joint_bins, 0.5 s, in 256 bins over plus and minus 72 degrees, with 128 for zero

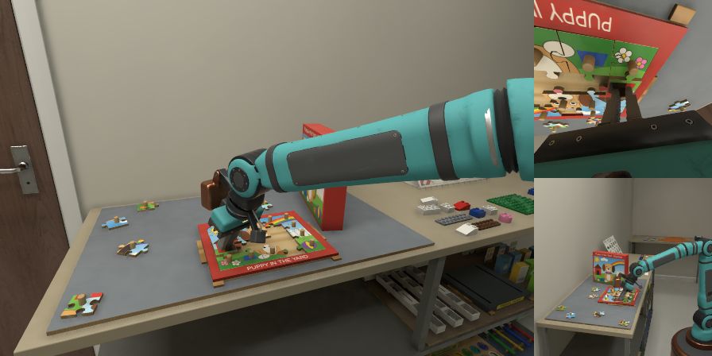R joints -49 1 107 -3 43 6, 523 524 41, 33 33 -88, -70 71 0, 11. Camera -70 429 400, 95 0 -31, 0 -100 1

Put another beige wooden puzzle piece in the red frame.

128 126 130 129 122 125 1
